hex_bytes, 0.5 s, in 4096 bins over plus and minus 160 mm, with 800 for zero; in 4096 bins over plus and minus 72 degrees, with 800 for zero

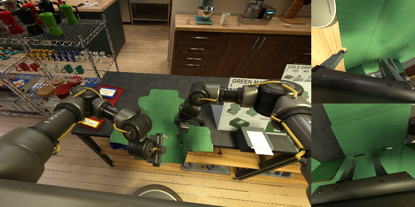R 129 638 345, -14 99 2, -10 0 -99, 50. L 42 617 220, 45 85 26, 10 -34 94, 109. Base. Camera 654, 0 76 65, 100 0 0

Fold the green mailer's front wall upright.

8008008008008008008B877B9CE70184E8A87DE039800800800
